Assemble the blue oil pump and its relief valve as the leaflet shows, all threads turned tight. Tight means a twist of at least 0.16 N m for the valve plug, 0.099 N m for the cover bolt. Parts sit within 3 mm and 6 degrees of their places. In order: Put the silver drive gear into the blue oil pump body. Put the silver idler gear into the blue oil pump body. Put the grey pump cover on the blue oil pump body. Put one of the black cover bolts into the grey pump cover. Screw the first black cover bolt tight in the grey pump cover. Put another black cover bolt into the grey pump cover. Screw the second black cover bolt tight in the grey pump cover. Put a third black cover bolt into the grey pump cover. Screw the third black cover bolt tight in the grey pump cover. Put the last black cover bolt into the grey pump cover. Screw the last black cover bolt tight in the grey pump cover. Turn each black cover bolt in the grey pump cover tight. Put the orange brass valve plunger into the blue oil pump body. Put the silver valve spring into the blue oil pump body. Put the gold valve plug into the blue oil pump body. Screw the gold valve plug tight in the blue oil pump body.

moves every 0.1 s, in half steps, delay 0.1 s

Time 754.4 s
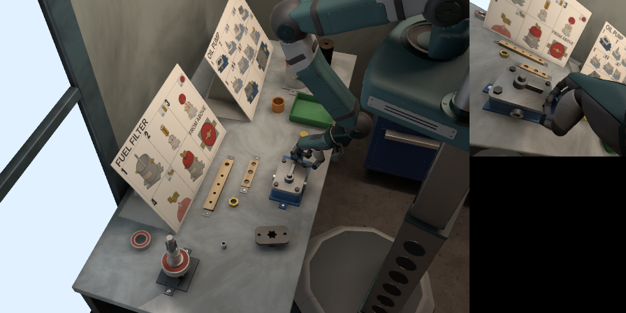C550 R551789477486597482419499559002t515535607i518559608m506545563e534667490

R504504500
hold
hold
R500500500500500500500t507521486
hold
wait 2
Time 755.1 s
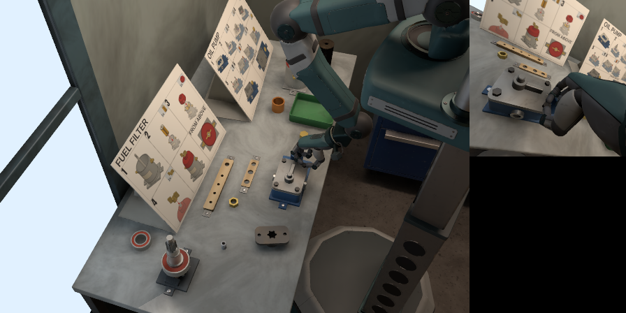C550 R551789477486597482420500559002t515535607i518559609m506545563e534667490

R500500500500500500500
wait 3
Rt505516491i503484491
Rt502505498i501495498
Rt500499500i500501500
Rt500496500i499503500
Rt500495502i499504500
